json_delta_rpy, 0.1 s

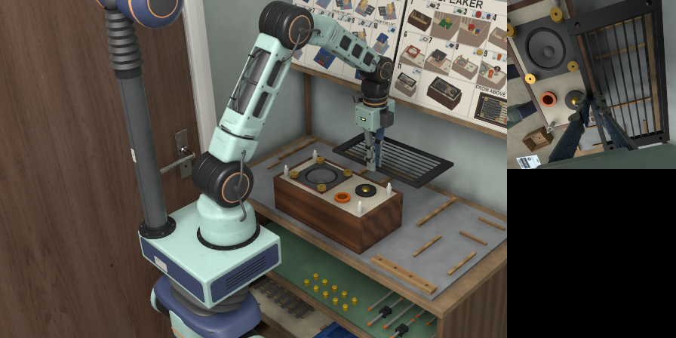R 529 -22 185, 1 0 -100, 100 0 1, 11. Base. Camera -675 -999 1090, 54 67 -51, 75 -65 -7

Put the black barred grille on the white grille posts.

{"arm": {"position": {"x": -20.7, "y": 10.1, "z": 0.0}, "grip": 0.00}}
